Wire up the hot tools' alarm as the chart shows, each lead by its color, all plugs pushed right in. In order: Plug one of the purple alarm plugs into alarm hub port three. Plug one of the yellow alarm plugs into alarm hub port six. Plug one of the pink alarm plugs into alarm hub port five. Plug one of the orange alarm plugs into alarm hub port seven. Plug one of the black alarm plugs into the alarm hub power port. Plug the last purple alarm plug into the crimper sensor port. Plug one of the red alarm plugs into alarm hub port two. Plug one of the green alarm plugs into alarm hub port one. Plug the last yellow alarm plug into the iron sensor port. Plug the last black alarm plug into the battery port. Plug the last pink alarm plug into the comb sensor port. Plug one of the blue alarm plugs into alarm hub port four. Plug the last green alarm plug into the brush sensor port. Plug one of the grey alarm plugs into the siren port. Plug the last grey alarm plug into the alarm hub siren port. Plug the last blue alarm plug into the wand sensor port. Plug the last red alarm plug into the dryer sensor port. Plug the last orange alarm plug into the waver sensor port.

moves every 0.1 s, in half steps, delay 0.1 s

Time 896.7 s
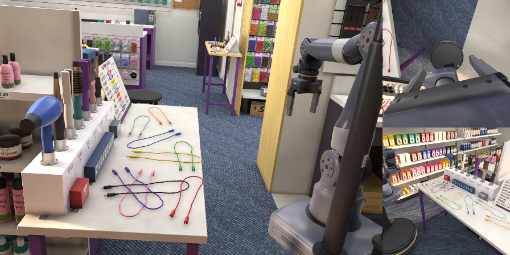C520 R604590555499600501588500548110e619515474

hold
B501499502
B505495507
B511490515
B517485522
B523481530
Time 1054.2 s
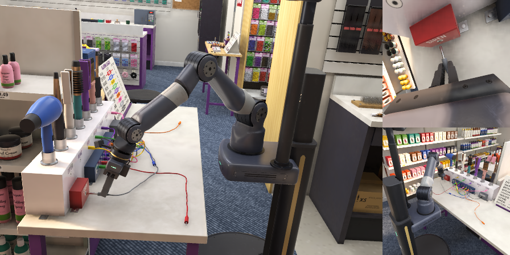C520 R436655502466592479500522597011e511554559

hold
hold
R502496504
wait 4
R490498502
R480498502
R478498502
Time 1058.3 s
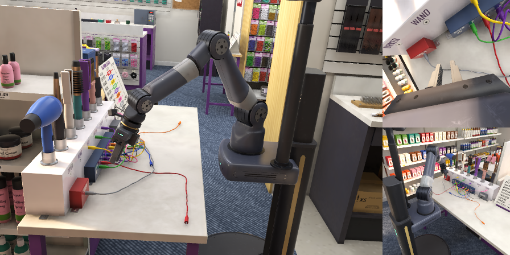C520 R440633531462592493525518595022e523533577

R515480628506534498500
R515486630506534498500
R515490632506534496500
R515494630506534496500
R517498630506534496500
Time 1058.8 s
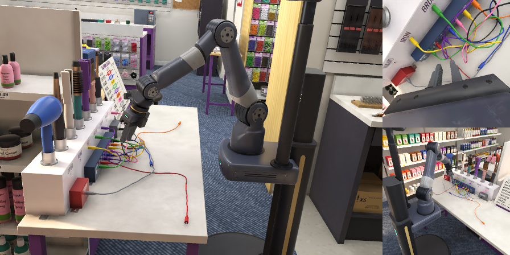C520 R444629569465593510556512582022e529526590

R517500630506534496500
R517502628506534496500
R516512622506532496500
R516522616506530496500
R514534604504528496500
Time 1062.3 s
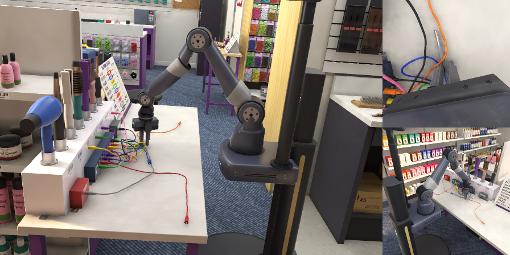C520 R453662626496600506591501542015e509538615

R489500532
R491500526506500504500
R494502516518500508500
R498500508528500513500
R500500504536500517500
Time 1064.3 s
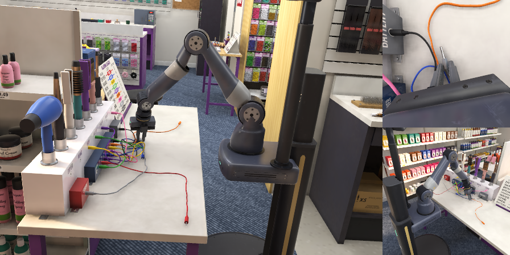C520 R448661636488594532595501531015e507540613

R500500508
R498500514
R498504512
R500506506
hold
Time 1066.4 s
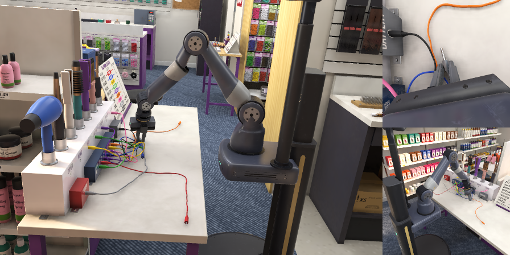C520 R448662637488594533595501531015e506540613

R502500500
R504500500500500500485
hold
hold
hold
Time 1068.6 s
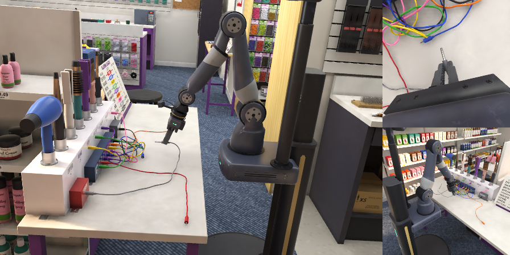C520 R480648595464593500501501600011e541519601

R516492378
R502490378
R484490382
R460488385
R442486391
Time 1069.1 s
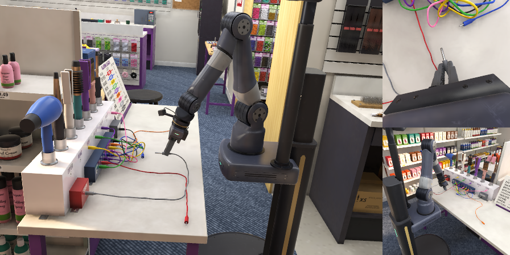C520 R480646565465594499501501600011e540522588

R428482399
R420480410
R409476436
R397472464
R406496486
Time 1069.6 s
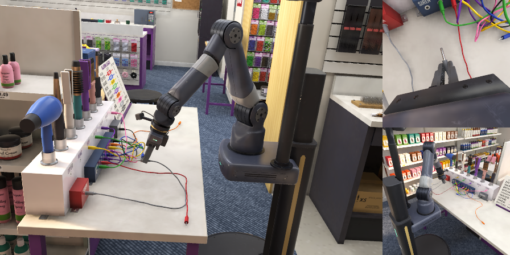C520 R458641542465594499501501600011e528529578

R424530495
R440550501
R450556503
R460548503
R464538503
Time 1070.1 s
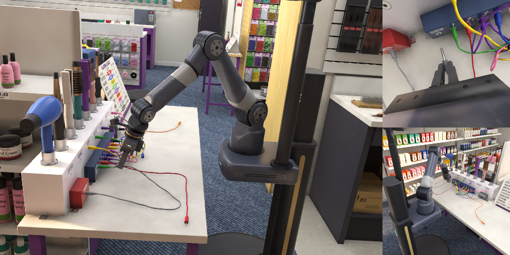C520 R440651540465594499501501600011e514541574

R478520502
hold
R502498502
hold
hold
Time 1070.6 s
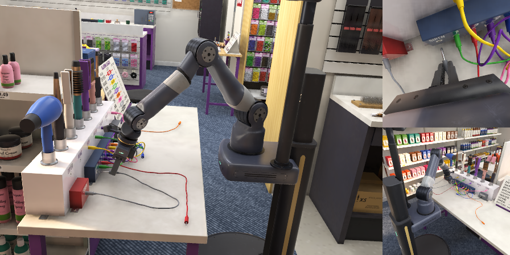C520 R436655540465594499501501600011e511544573

hold
hold
R502498504
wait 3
R494498502
R484498502500498500500
R482498500
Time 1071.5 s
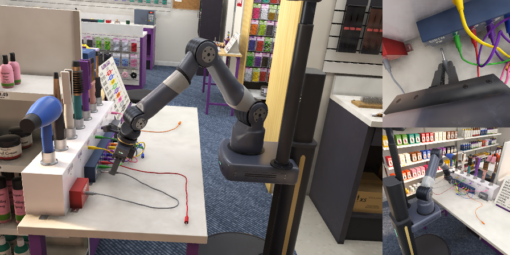C520 R434655541465594499500501600011e510545573

R484498500
R484498502500500500500
R486498502
hold
hold
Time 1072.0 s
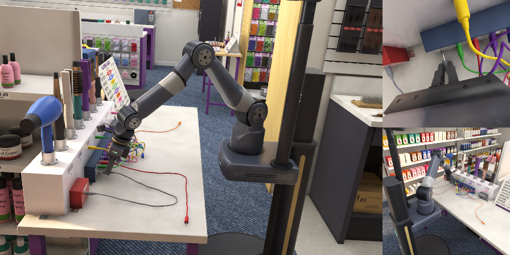C520 R430655541465594499500501600011e508547573

hold
R492498502
R482498502
R476498502
R474498501
R474498501
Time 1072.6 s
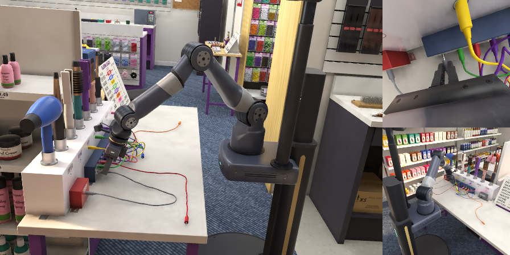C520 R427655541466594499500501600011e506549573

R470498501
R476498500
hold
hold
R494498502
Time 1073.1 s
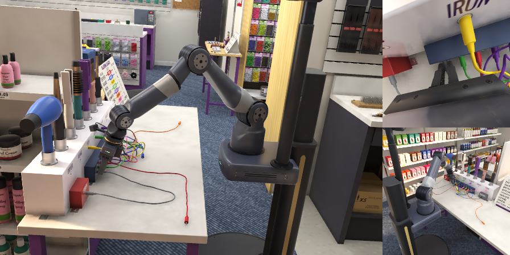C520 R424655541466594499500501600011e504551573

R498498502498500504511
hold
R502500502
hold
hold
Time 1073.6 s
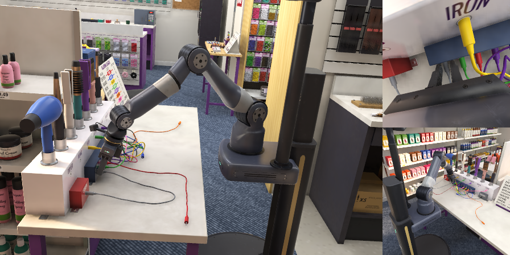C520 R423655541465594499500502600022e505550573

hold
R512466502
R524434502
R534412503
R540406507500498500500
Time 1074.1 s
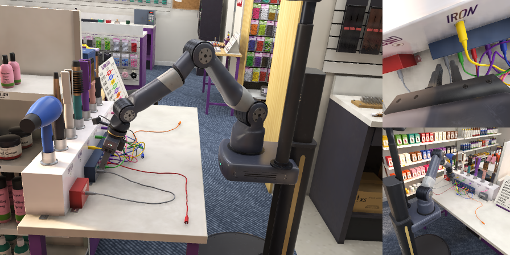C520 R428644541465594498500502600022e511543575

R548408523500482498500
R555426543500464498500
R551460565500446500500
R546490579500432500500
R542504585500426498500
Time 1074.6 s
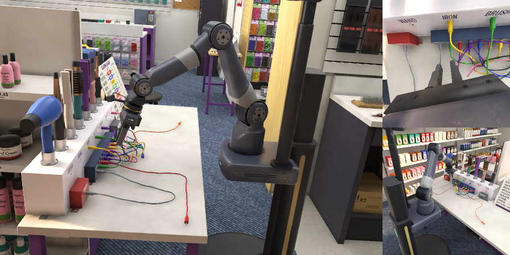C520 R441629553468594486462501593022e526528589

R544504587500424498500
R546506589502424500500
R546508589502424502500
R546518587500424500500
R542532583500428500500
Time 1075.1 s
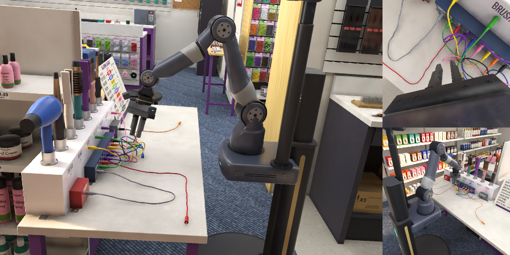C520 R453631577484594469411500546022e528525602

R540542577500432500500
R537546573500438500500
R535546567500444500500
R533546563500448502500
R523530542502466502500
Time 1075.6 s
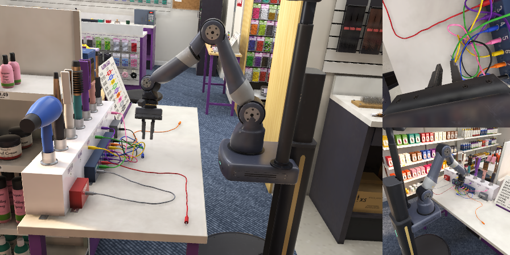C520 R462644597502593465400499491022e520529611

R508512516502486500500
R502500502
hold
R502500500500500500497
R504520496500502500500
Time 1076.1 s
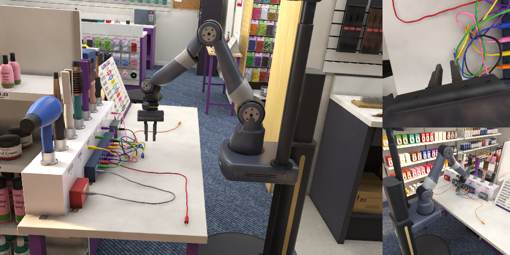C520 R463646599505594466401499485020e519530612

R506544492500506500500
R506556492500508500500
R506554492502508502500
R492536492
R476514494500502500500
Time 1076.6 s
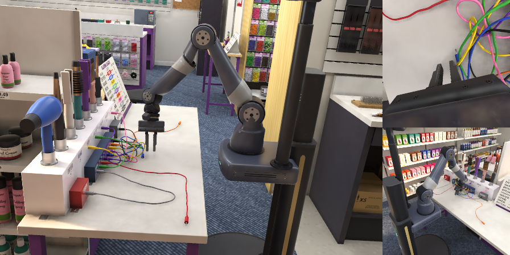C520 R463658597503594466400499490019e512535612

R464502497
R464500497
R476508494
R490516494
R498516496
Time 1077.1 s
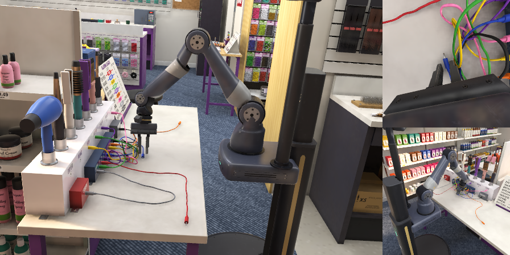C520 R456660595503594466400500491019e507539611

R500510500
R502504500
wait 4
R502500500
hold
hold
R502500500
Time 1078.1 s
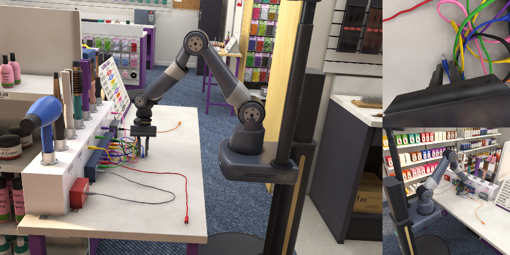C520 R456662595503594466400499491019e506540611

R504502500500500500481
hold
hold
hold
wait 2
R526490491
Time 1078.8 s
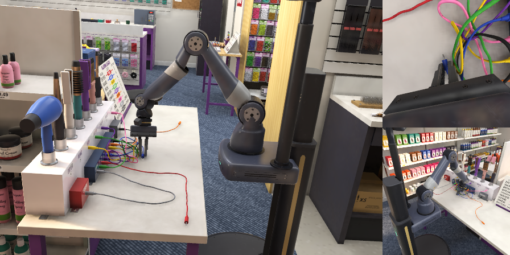C520 R456662595503594466400499491011e506540611

R550480483500502500500
R557478469500506500500
R555482455500510500500
R551488439500514500500
R547492429500518500500
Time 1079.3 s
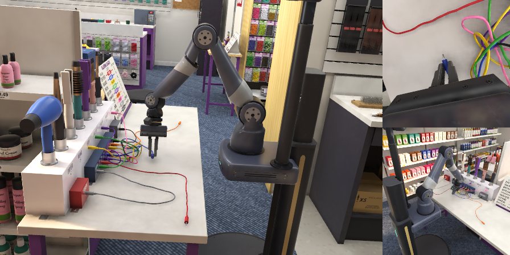C520 R469658585500594466400499498011e516532605

R546494423498520498500
R543494425498522500500
R536492423500528500500
R528490421500532500500
R516488418498540500500
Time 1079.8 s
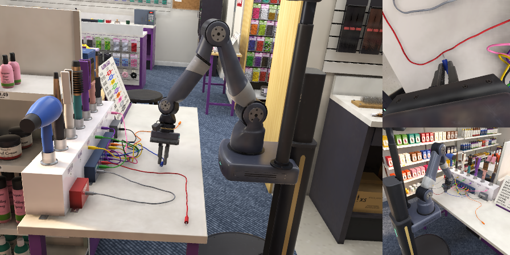C520 R480656561491594467403500526011e525527594

R508486416498546500500
R500486418500548500500
R496484422498548500500
R491482428498548500500
R485480432498548500500
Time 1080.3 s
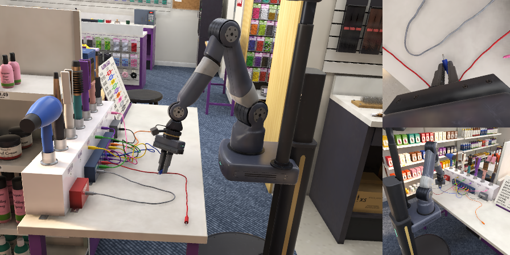C520 R480652541479594473422500562011e532527582

R469476441498550500500
R435464453498552500500
R405456468500554500500
R390452478500554500500
R386454484500552500500
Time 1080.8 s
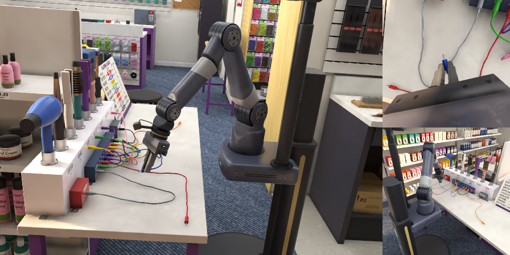C520 R461643528469594485459501591011e529530575

R382456488498550500500
R384466488498546502500
R390476490500538502500
R400488494500528502500
R414500498500516502500
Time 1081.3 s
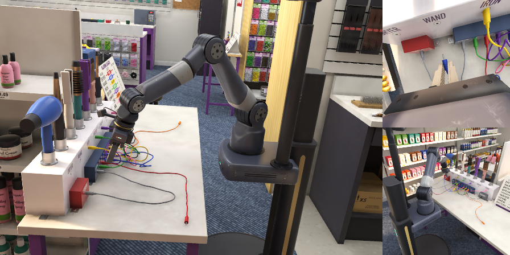C520 R430635525466594498497501600011e514543569

R436508499
R466506501
R492500500498500500500
hold
hold
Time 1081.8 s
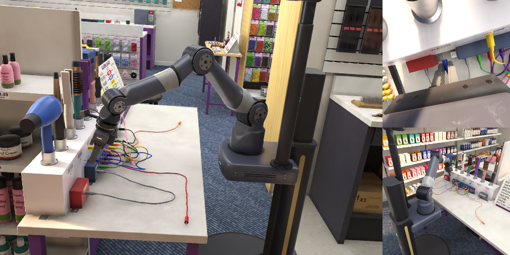C520 R421636525466594498500502600011e508550568

R500498502
R492498502500500502500
R482496502
R478496502
R482498502
R490498502
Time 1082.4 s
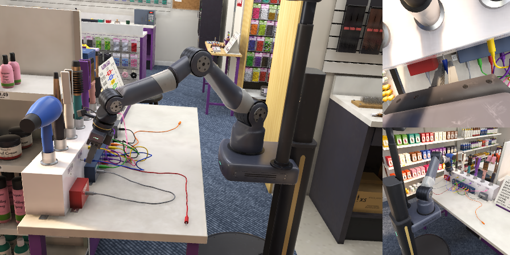C520 R417636525466594499500501600011e505553568

R494498500500500502500
hold
hold
R494498500
R488498500
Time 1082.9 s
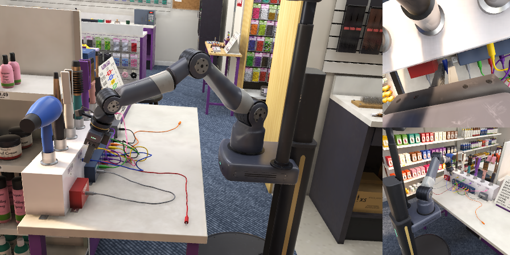C520 R416636525465594499500501600011e505554567

R482498500
R478498500
hold
hold
R494498500
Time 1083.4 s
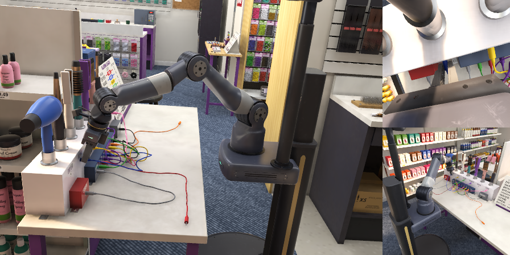C520 R415636525467594500500501600011e503556567

R498498500498500504511
R500498500
hold
hold
hold
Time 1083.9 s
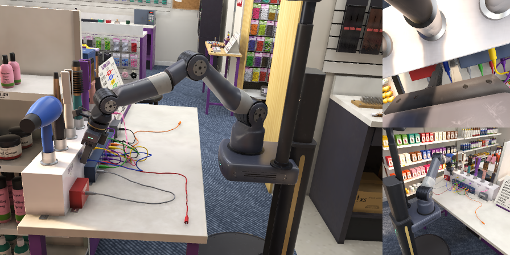C520 R414636525465594499500501600022e504555567

hold
hold
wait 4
R528470503
R556446501500498500500
R586448488500488500500
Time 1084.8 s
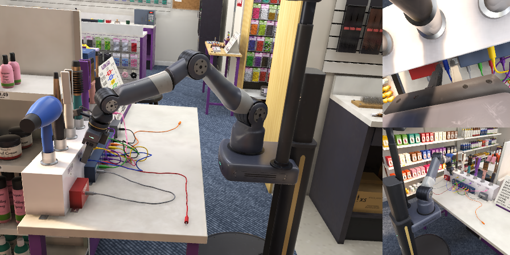C520 R418632525465594499500501600022e509548569

R602476476500474500500
R609500462500460500500
R609520452500448498500
R609530448500444498500
R609532448500444500500
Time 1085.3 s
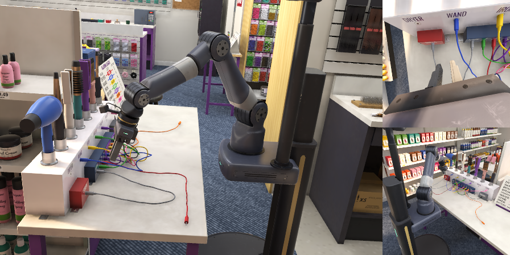C520 R445631515467594487466501594022e524535569

R609532448500444500500
R605530448500444498500
R605530450500444498500
R599528454500448500500
R595526456500452500500
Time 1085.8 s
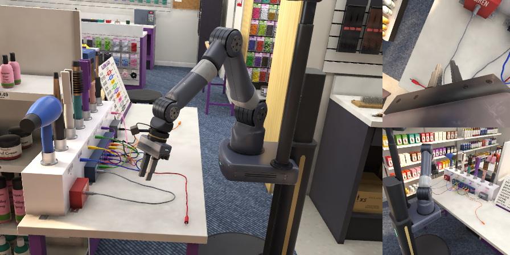C520 R477640499478594472421500561022e533533565

R589526458498454498500
R583524462498456498500
R581522464500458498500
R579522464500458500500
R575522467500460500500
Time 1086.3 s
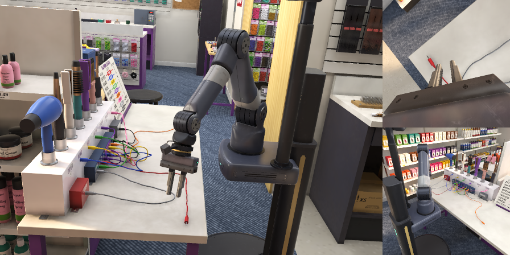C520 R498647489491594466404500527022e538534559

R544512481500478498500
R516502496
R500498502498500500500
R500498502
hold
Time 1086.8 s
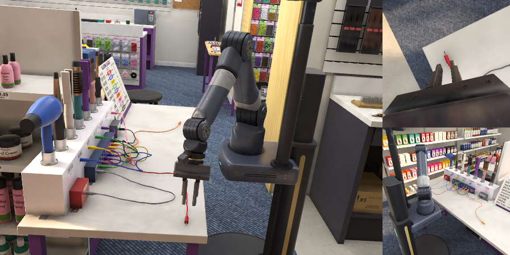C520 R506649485495594465401500513022e540534558

hold
hold
R498498502
hold
R498500502
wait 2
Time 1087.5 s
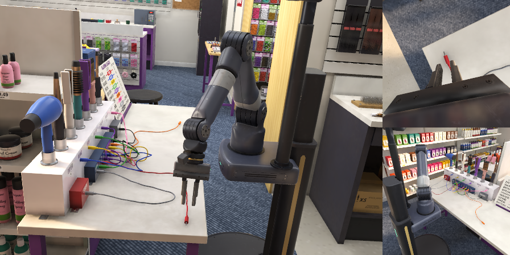C520 R506649485495594465401500513022e539535558

hold
R500524494500490500500
R498548486500484500500
R498554488500488498500
R500544496500494500500
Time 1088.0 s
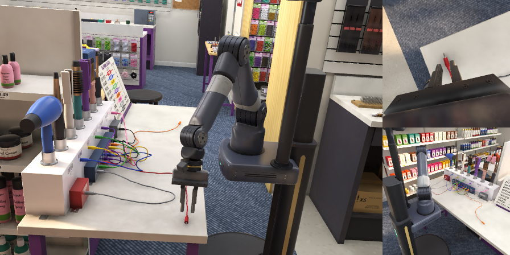C520 R505658483499594465400501505022e536540552

R500526500
R502514502
hold
hold
R500500502500500500478
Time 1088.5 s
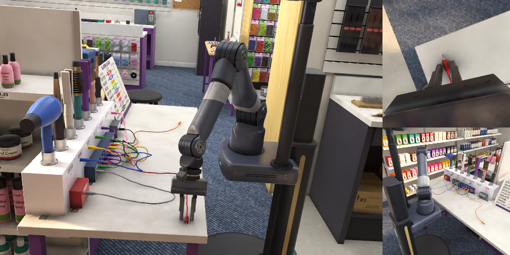C520 R505662483498594465400500505022e535542550

hold
hold
hold
hold
hold
R496460502500504498500
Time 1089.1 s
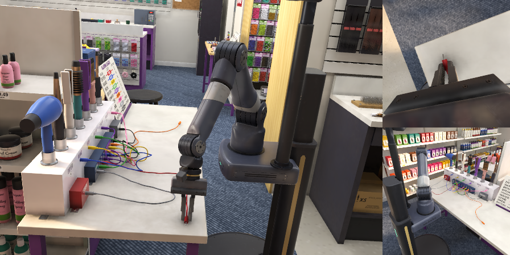C520 R505662483498594465400500505011e535542550

R484422504500510496500
R452418513498530492500
R418438520496550488500
R396458522492562484500
R388470522490568484500
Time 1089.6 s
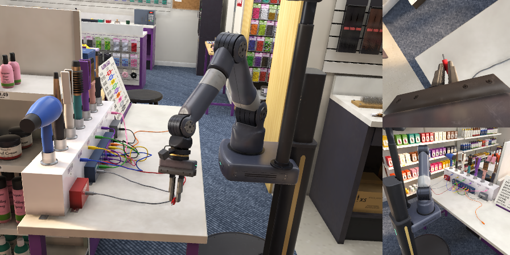C520 R489645486495593463408510538011e532536560

R384476524488572486500
R384476526486572488500
R382474526484572488500
R380474526482572492500
R382474526480572494500
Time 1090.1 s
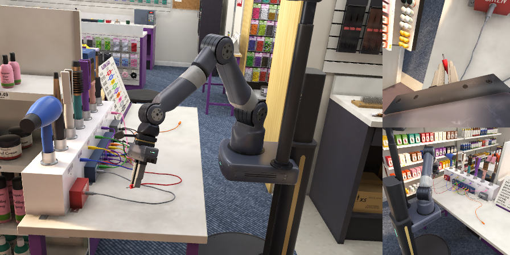C520 R456638493480589458454529584011e522540565

R384476526480572496500
R392482522484560500500
R402490520488548502500
R420500512492528502500
R438508505
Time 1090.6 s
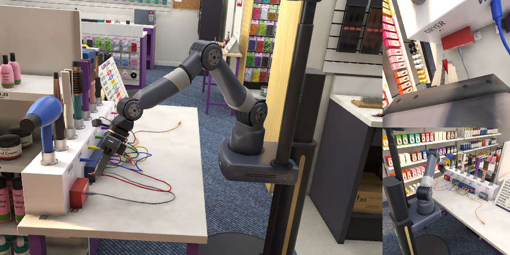C520 R428635498461584461499542591011e512547565

R456508501
R468502501
R478498500
R484498502
R486498502
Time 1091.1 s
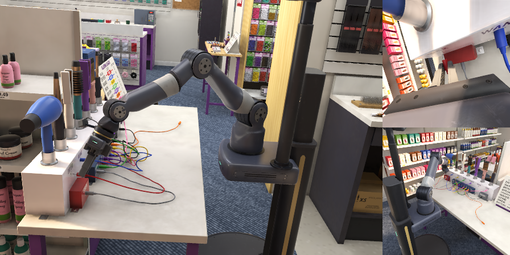C520 R419636498461583461499542591011e507554565

R488496502
R494498502500502500500
hold
hold
R490496500
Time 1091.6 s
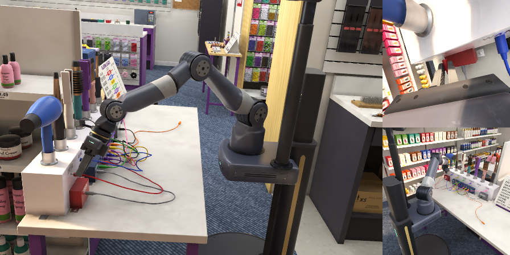C520 R417636498461584462500542591011e506555564

R482496500
R476496500
R472496501
R474496501
hold
